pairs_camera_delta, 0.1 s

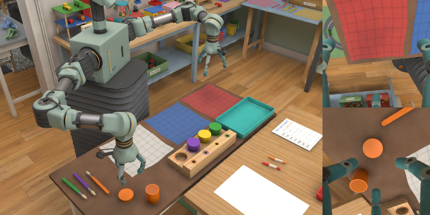R -126 245 1180, 1 81 59, 26 -57 78, 72, tips 0 -43 146, 38 22 147, -38 22 146. L 258 -216 1670, 1 81 59, -39 54 -74, 142, tips 0 82 147, 71 -41 147, -71 -41 147. Base. Camera 1009, -1 -81 -59

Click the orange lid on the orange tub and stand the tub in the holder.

R: position x=-13 y=+25 z=+3 rotation rx=-0.2 ry=-0.1 rz=+0.2 grip=+1 thumb thumb_x=+0 thumb_y=+0 thumb_z=+0 index index_x=+0 index_y=+0 index_z=+0 middle middle_x=+0 middle_y=+0 middle_z=+0 | L: position x=+0 y=+0 z=+0 rotation rx=+0.1 ry=+0.0 rz=+0.0 | base forward=+0 left=+0 turn_left=+0.0
